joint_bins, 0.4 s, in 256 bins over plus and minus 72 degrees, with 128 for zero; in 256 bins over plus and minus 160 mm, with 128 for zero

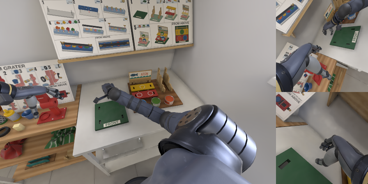R joints 22 28 -23 98 -4 -59 43, 651 -278 52, 40 -9 -91, 89 -21 41, 39, tips 16 14 125, 21 69 125, 4 69 125, -12 69 122, -28 71 110. L joints 80 23 -68 78 88 -70 -18, 608 16 212, 0 0 -100, -37 93 0, 96, tips 15 12 123, 21 -106 124, 4 -106 125, -13 -107 122, -28 -104 102. Torso joints 737. Base. Head -45 44. Camera 108 -58 592, 51 -51 -70, -71 -71 0

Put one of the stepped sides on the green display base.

129 128 128 128 129 127 127 76 127 133 128 128 128 128 128 128 128 128 128 128 128 128 128 128 128 128 128 128 128 128 255 128 128 128 128 128 128 128 128 128 128 128 128 128 128 128 128 128 128 128 128 128
